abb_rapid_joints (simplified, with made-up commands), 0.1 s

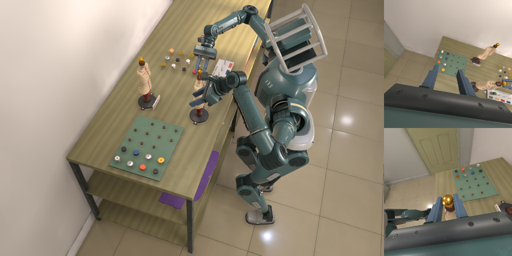R joints 93 66 -82 118 -59 49 -30, 434 -117 336, 21 79 -58, 97 -26 0, 26. L joints 144 64 -95 114 -82 84 43, 434 257 530, 72 -13 -68, -17 -98 0, 44. Torso joints 383. Base. Camera 364 1243 1585, 5 -62 -78, -100 -8 0
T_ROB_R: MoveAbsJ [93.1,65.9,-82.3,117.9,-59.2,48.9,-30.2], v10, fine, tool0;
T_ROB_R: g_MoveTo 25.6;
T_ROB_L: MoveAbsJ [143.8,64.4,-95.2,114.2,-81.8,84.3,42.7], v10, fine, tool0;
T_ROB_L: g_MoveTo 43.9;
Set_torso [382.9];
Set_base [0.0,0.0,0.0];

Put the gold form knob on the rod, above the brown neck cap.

T_ROB_R: MoveAbsJ [92.2,66.1,-82.6,118.2,-59.7,48.0,-30.8], v50, fine, tool0;
T_ROB_R: g_MoveTo 0.4;
Set_base [0.0,0.2,0.0];
